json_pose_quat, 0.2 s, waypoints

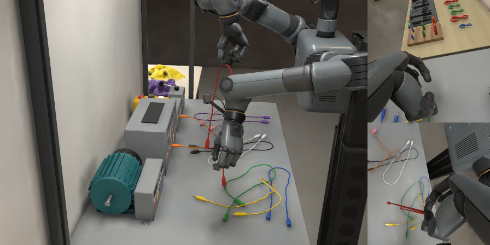R 396 231 435, 24 37 -90, -70 -57 -42, 0, tips 18 36 109, 24 49 110, 6 45 63, -14 43 56. L 411 470 202, 37 -6 -93, 29 -94 17, 9, tips 17 -28 107, 26 -64 109, 6 -44 75, -13 -40 66. Base. Camera 388 1640 847, 9 -91 -40, -99 -11 1
{"right": {"position": [0.396, 0.231, 0.435], "rotation": [0.224, -0.886, 0.405, -0.034], "gripper": 0.000, "thumb": [0.018, 0.036, 0.109], "index": [0.024, 0.049, 0.110], "middle": [0.006, 0.045, 0.063], "ring": [-0.014, 0.043, 0.056]}, "left": {"position": [0.411, 0.470, 0.202], "rotation": [0.060, 0.969, 0.160, 0.180], "gripper": 0.009, "thumb": [0.017, -0.028, 0.107], "index": [0.026, -0.064, 0.109], "middle": [0.006, -0.044, 0.075], "ring": [-0.013, -0.040, 0.066]}, "base": [0.000, 0.000, 0.000]}

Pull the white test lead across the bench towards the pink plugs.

{"right": {"position": [0.395, 0.232, 0.435], "thumb": [0.019, 0.048, 0.102], "index": [0.023, 0.038, 0.101], "middle": [0.006, 0.045, 0.062], "ring": [-0.014, 0.043, 0.055]}, "left": {"position": [0.410, 0.471, 0.201], "rotation": [0.061, 0.969, 0.160, 0.180], "gripper": 0.010, "thumb": [0.017, -0.028, 0.108], "ring": [-0.013, -0.041, 0.066]}}
